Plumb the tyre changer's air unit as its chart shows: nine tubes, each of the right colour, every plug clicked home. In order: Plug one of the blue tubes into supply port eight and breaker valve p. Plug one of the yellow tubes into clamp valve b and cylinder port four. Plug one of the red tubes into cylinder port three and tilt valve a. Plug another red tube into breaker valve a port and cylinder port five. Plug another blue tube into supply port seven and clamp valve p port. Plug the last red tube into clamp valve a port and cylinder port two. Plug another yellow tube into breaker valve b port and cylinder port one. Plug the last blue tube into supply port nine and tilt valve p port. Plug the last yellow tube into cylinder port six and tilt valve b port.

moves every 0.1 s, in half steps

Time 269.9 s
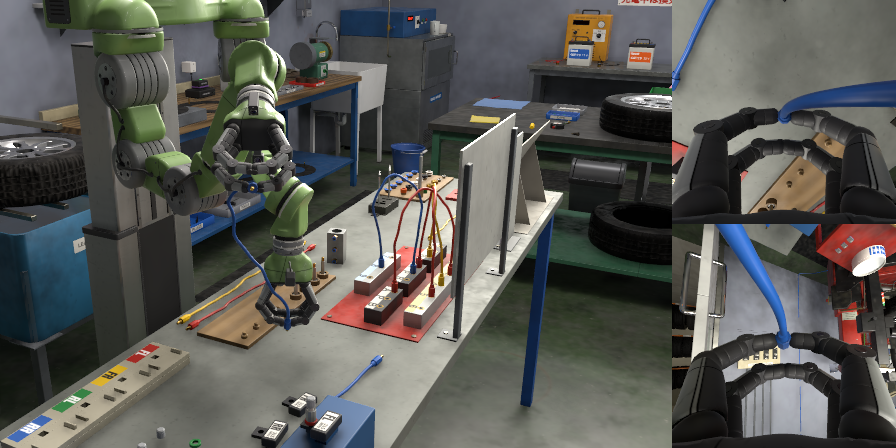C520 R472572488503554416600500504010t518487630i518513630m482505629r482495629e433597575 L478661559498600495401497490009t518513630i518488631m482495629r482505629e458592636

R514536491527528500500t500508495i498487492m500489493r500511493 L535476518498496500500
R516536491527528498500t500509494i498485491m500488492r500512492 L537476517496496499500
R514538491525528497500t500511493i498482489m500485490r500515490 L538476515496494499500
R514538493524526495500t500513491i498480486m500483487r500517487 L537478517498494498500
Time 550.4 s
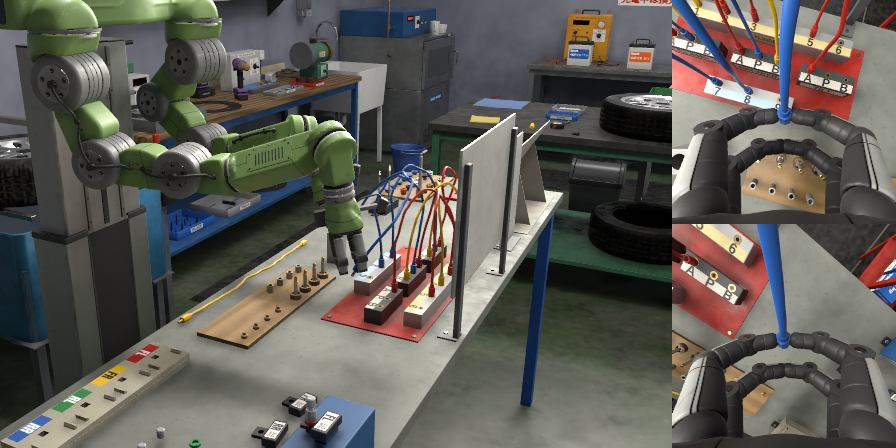C520 R509638567516599503517500401009t518488631i518513631m482505629r482495629e425592584 L508643637546588489478500403009t519513631i518488631m482495629r482505629e417603685

R505510526500502498500i496471475 L511576496498512491500
R506512530i496471475 L541576499499512496500t499489493i500518489m500513491r500486491
R507514532500502498500i496471475 L569566503502512502500t499487491i500520486m500516488r500484488
R506514528i496471475 L570552499502508509500t499485490i500523484m500519486r500481486
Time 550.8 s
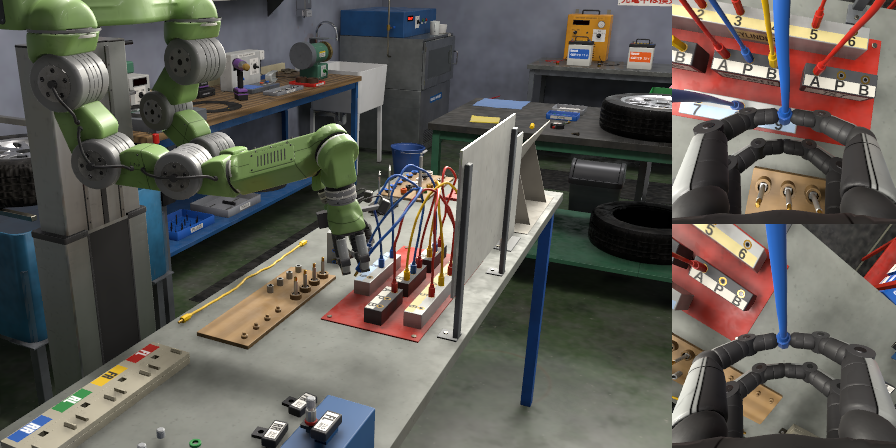C520 R510640574517598503516500401009t518488631i518513631m482505629r482495629e425593587 L518659636545588486469501405009t518513631i518488631m482495629r482505629e421608683

R504510519500502500500i496471475 L548544494502504511500t500483488i500526481m500521483r500478483
R500504510i496471475 L524526493502502509500t501481486i500528478m500523481r500476480
Ri496471475 L505508497502500502500t501479485i500531475m500526478r500474478
Ri496471475 Li500530476m500526479
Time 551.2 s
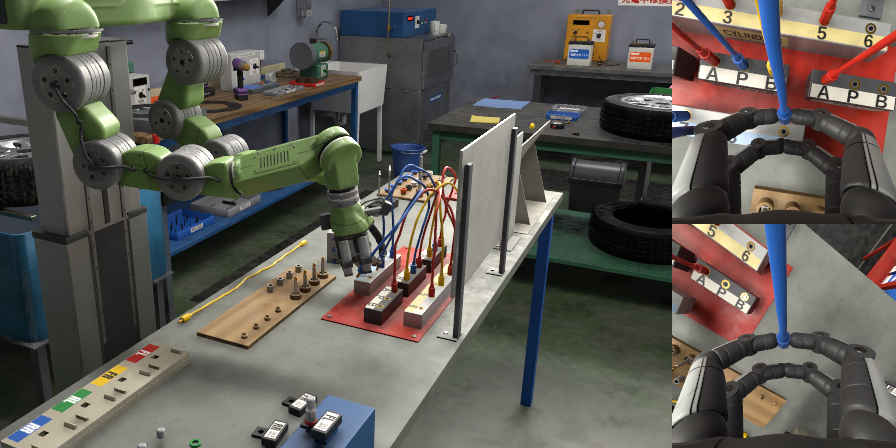C520 R511642575517599502515500401009t518488631i518513631m482505629r482495629e425594588 L524664635540591487468500405009t519513630i518488631m482495629r482505629e429608679

Ri496471475 Lt499483489i500526482m500521484r500478484
Ri496471475 Lt499486492i500521487m500517489r500483489
Ri496471475 Lt499489494i500518490m500513493r500487492
R500500500i496471475
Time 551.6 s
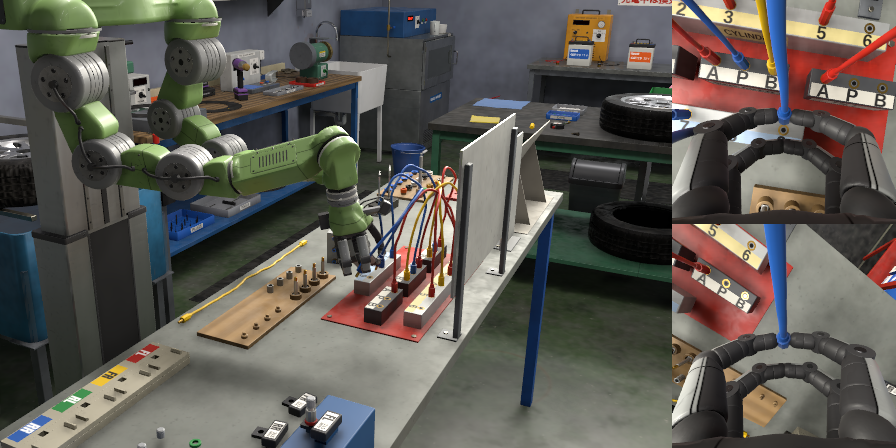C520 R511642575517598502515500401009t518488631i518513631m482505629r482495629e425594588 L523664635540591487469500405009t518512631i518488632m482495629r482505630e429608679

Ri496471475 Lm500513492
Ri496471475 L498498502
Ri496471475
Ri496471475
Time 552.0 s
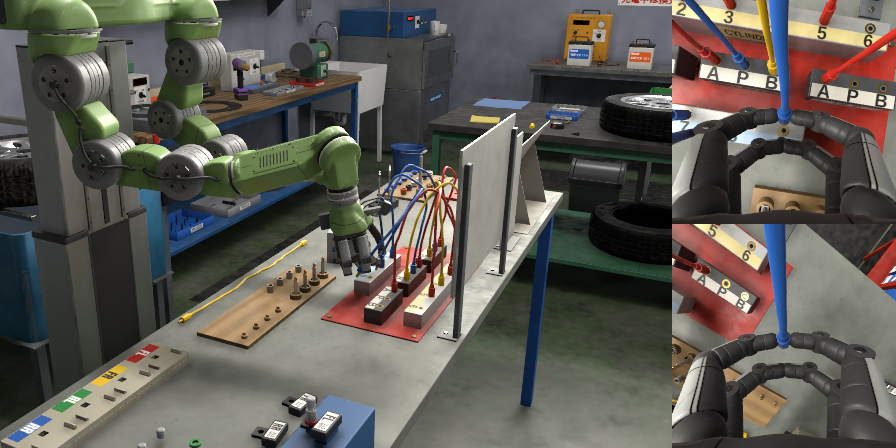C520 R511641575517598502515500401009t518488631i518513631m482505629r482495629e425594588 L523664635540591487469500405009t518512631i518488632m482495630r482505630e429608679

Ri496471475
Ri496471475
Ri496471475
Ri496471475
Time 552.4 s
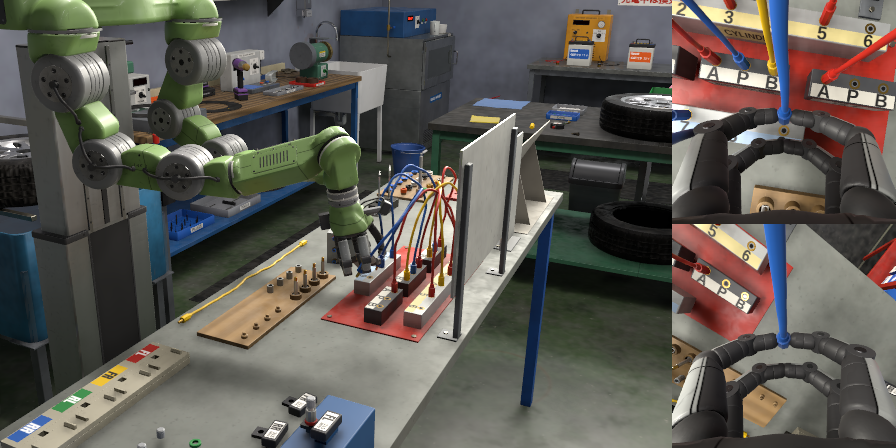C520 R511642575517598502515500401009t518488631i518513631m482505629r482495629e425594588 L523664635540591487469500405009t518512631i518488632m482495630r482505630e429608679

Ri496471475 L491506502500490500500
Ri496471475 L483516502500478500500
Ri496471475 L483520502500480500500
Ri496471475 L487516501t501487492i500520488m500515490r500484490
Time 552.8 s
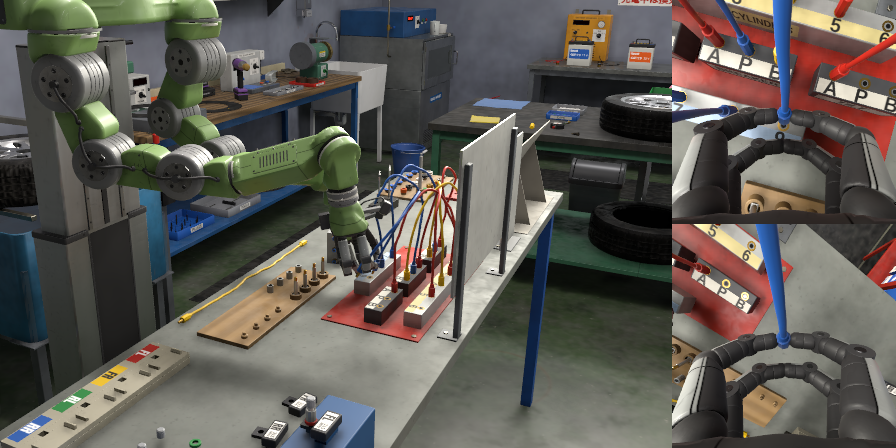C520 R511642575517598502515500401009t518488631i518513631m482505629r482495629e425594588 L521667636541591491479500402009t518512631i518488632m482495630r482505630e427609679

Ri496471475 L491512502t501489493i500518489m500514492r500486491
Ri496471475 L494508501
Ri496471475 L496508501
Ri496471475 L496508501
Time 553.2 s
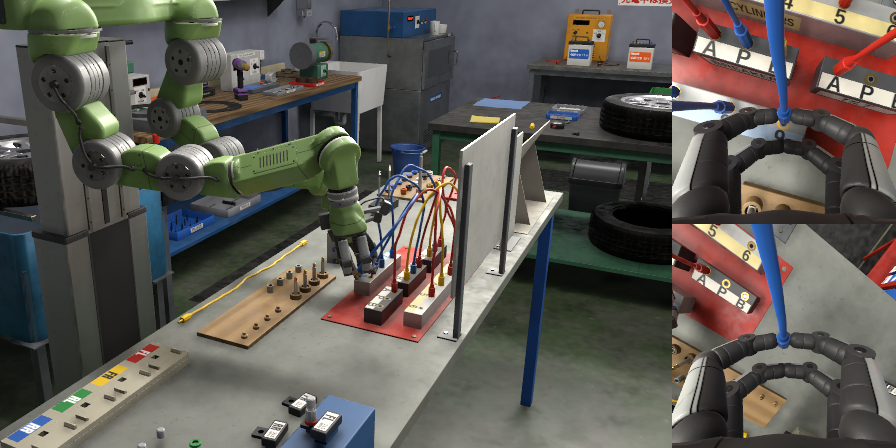C520 R511642575517598502515500401009t518488631i518513631m482505629r482495629e425594588 L520669636542591491480500402009t519512631i518488632m482495630r482505630e427610679

Ri496471475 L489506502501498506500m500514491
Ri496471475 L483504504503498515500t499486491i500521486m500517488r500483488
Ri496471475 L481500504505500524500t499484490i500524484m500519486r500480486
Ri496471475 L481502502506500530500t500483488i500527481m500522483r500478483
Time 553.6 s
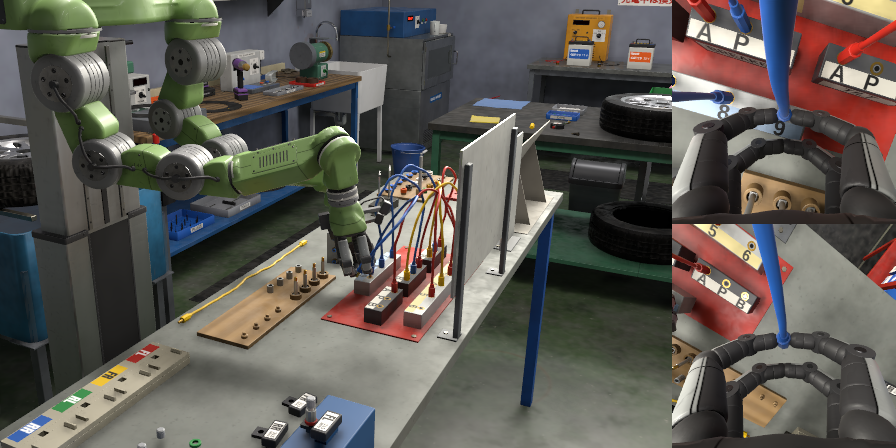C520 R511642576517598502515500401009t518488631i518513631m482505629r482495629e425594588 L517670637530595494481500402009t518512631i518487632m482495630r482505630e429608678

Ri496471475 L485500503507500532500t500481487i500529478m500524481r500475480
Ri496471475 L489500502507500534500t500479485i500532475m500526478r500473477
Ri496471475 L494500501506502526500m500527477
Ri496471474 L498500500503502513500
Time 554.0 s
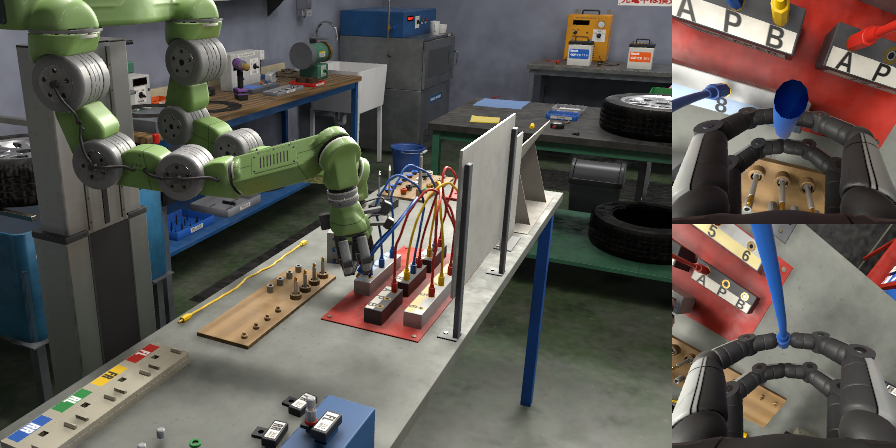C520 R511642575517598502515500401009t518488631i518513631m482505629r482495629e425594588 L516669637512599498480500402009t518512631i518487632m482495629r482505630e439603674

Ri496471474
Ri496471474 L496502501
Ri496471474
Ri496471474
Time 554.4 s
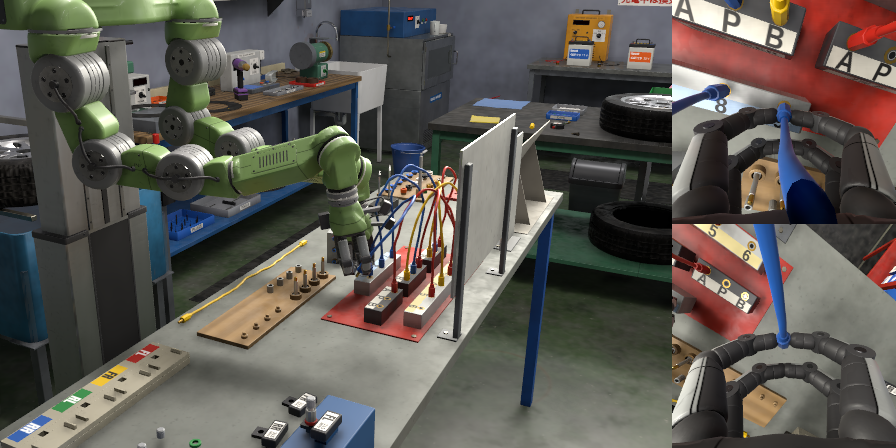C520 R511641576517598502515500401009t518488631i518513631m482505629r482495629e425594588 L516669637511599498480500402009t517512631i518487632m482495629r482505630e440603673

Ri496471474
Ri496471474
Ri495471474
Ri495471474
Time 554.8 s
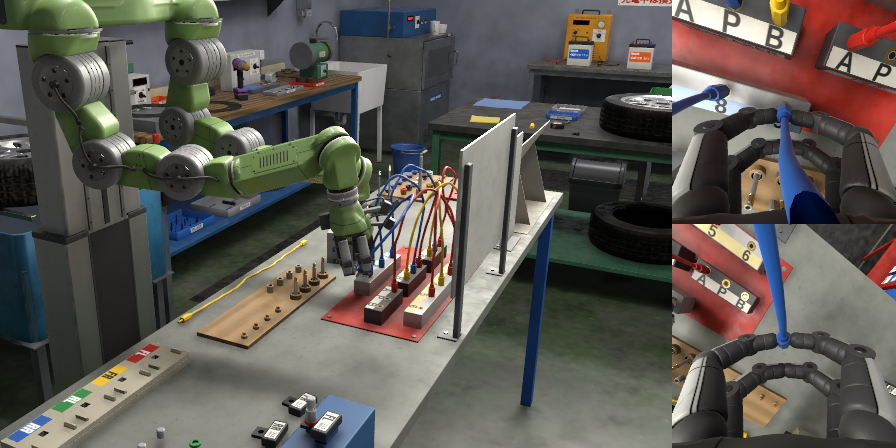C520 R511642575517599502515500401009t518488631i518513631m482505629r482495629e425594588 L516669637511599498480500402009t517512631i518487632m482495629r482505630e440603673

Ri495471474
Ri495471474
Ri495471474 L496508501
Ri495471474 L496512501
Ri495471474 L493518503
